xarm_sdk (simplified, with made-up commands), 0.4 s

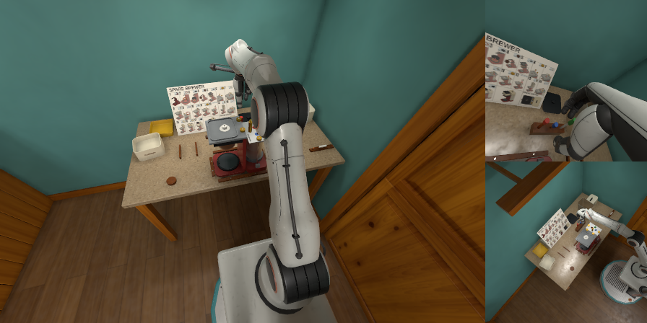R 836 -61 309, -2 1 -100, 89 -46 -2, 55, tips 21 30 176, 33 106 178, 9 106 178, -14 57 94, -30 55 85. Base. Camera 17 138 827, 62 -15 -77, -24 -97 0
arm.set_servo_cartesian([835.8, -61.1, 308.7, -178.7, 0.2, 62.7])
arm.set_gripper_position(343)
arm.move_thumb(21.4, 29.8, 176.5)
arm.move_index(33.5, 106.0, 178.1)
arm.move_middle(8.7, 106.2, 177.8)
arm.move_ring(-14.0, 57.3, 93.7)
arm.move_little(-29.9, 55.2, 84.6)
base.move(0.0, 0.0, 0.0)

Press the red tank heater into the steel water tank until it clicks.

arm.set_servo_cartesian([879.8, -70.3, 236.5, -179.6, 0.0, 59.9])
arm.set_gripper_position(225)
arm.move_thumb(21.4, 37.8, 176.0)
arm.move_index(33.5, 95.3, 177.7)
arm.move_middle(8.7, 96.5, 177.3)
arm.move_ring(-14.0, 57.4, 93.3)
arm.move_little(-30.0, 56.2, 84.1)
base.move(-0.1, -0.1, 0.0)
